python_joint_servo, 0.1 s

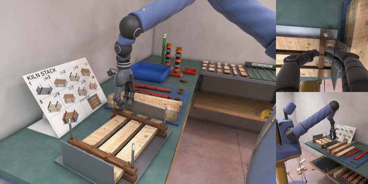R joints 123 13 -124 105 -59 26 -101, 724 13 972, -1 -3 -100, 16 -99 3, 25, tips 0 -25 176, 15 23 178, -15 23 178. Torso joints 624. Base. Camera 193 617 1372, 55 -74 -39, -79 -61 5
arm.servo_j([2.151, 0.224, -2.163, 1.824, -1.038, 0.448, -1.765])
arm.gripper.move(0.025)
arm.move_thumb(0.000, -0.025, 0.176)
arm.move_index(0.015, 0.023, 0.178)
arm.move_middle(-0.015, 0.023, 0.178)
torso.move(0.624)
base.move(0.000, 0.000, 0.000)

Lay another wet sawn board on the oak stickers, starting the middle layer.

arm.servo_j([2.192, 0.254, -2.159, 1.836, -1.056, 0.484, -1.806])
arm.gripper.move(0.027)
arm.move_index(0.015, 0.024, 0.178)
arm.move_middle(-0.015, 0.024, 0.178)
